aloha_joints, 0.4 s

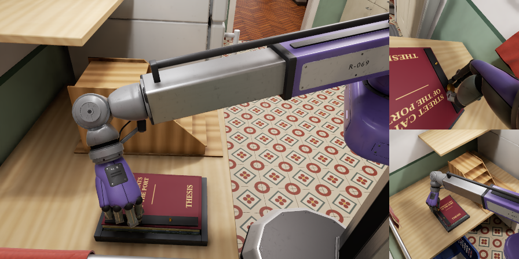R joints -37 81 254 35 -92 -107, 530 495 64, 0 -1 -100, -79 61 0, 16, tips 15 32 122, 24 63 123, 6 62 123, -8 30 74, -17 31 66. Torso joints 699. Base. Camera 288 774 576, 29 -73 -62, -92 -40 4
[-0.651, 1.417, 0.254, 0.614, -1.609, -1.873, 0.17, 0.015, 0.032, 0.122, 0.024, 0.063, 0.123, 0.006, 0.062, 0.123, -0.008, 0.030, 0.074, -0.017, 0.031, 0.066, 0.699, 0.000, 0.000, 0.000]

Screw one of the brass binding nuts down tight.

[-0.643, 1.397, 0.179, 0.634, -1.182, -1.332, 0.00, 0.016, 0.044, 0.118, 0.022, 0.057, 0.121, 0.005, 0.054, 0.120, -0.008, 0.029, 0.069, -0.016, 0.030, 0.060, 0.699, 0.000, 0.000, 0.000]
